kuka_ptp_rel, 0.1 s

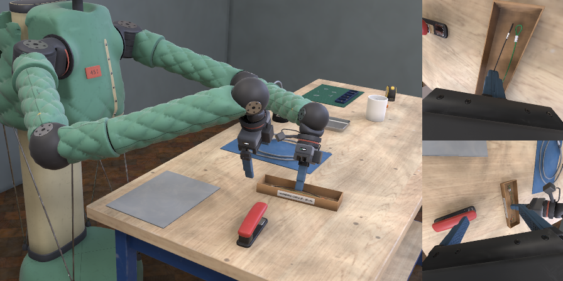R joints 77 43 -58 77 -83 97 -149, 921 -299 174, -3 43 -90, -6 90 43, 110. L joints 76 9 -70 59 -95 77 -130, 990 -131 32, 4 -44 -90, -8 89 -44, 0. Torso joints 589. Camera 1392 -1455 720, -43 82 -38, 88 48 4

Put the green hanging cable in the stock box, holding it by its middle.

L: GRIP(0.1)
